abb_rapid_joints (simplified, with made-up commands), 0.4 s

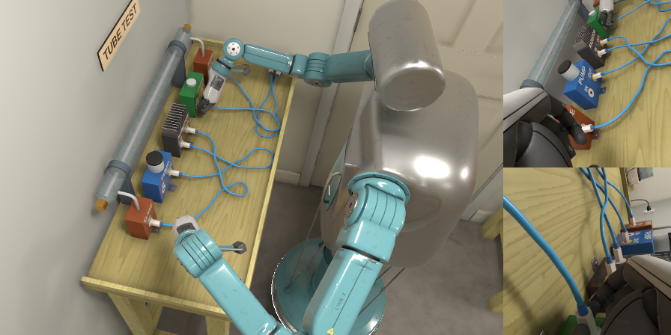R joints 48 24 -23 68 72 -73 -102, 613 -195 33, 53 9 -84, -17 98 0, 3, tips 19 33 106, 18 58 108, 6 45 63. L joints 19 67 4 118 88 -80 -18, 414 342 177, 0 0 -100, -69 72 0, 15, tips 17 -26 107, 17 -69 107, 6 -43 74. Torso joints 329. Base. Camera 195 726 1108, 14 -56 -81, -95 -31 5
T_ROB_R: MoveAbsJ [47.8,23.6,-23.4,67.9,71.9,-72.6,-102.4], v10, fine, tool0;
T_ROB_R: g_MoveTo 3.1;
T_ROB_R: Set_thumb [19.3,33.5,106.2];
T_ROB_R: Set_index [18.3,57.9,108.2];
T_ROB_R: Set_middle [6.3,45.3,62.6];
T_ROB_L: MoveAbsJ [18.6,66.6,4.1,118.0,88.4,-79.9,-18.0], v10, fine, tool0;
T_ROB_L: g_MoveTo 15.4;
T_ROB_L: Set_thumb [17.3,-25.6,106.6];
T_ROB_L: Set_index [17.4,-68.6,107.5];
T_ROB_L: Set_middle [6.0,-43.4,73.8];
Set_torso [328.6];
Set_base [0.0,0.0,0.0];

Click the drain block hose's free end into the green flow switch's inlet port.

T_ROB_R: MoveAbsJ [51.8,22.0,-23.9,60.7,73.6,-74.3,-108.1], v80, fine, tool0;
T_ROB_R: g_MoveTo 0.0;
T_ROB_R: Set_thumb [18.6,45.6,100.0];
T_ROB_R: Set_index [20.3,44.9,100.8];
T_ROB_R: Set_middle [6.3,44.6,63.2];
T_ROB_L: MoveAbsJ [18.7,66.6,4.0,117.9,88.3,-79.9,-18.0], v10, fine, tool0;
T_ROB_L: Set_thumb [17.0,-24.9,106.8];
T_ROB_L: Set_index [17.5,-68.4,107.5];
T_ROB_L: Set_middle [5.7,-43.7,73.7];
Set_base [0.1,-0.1,0.0];
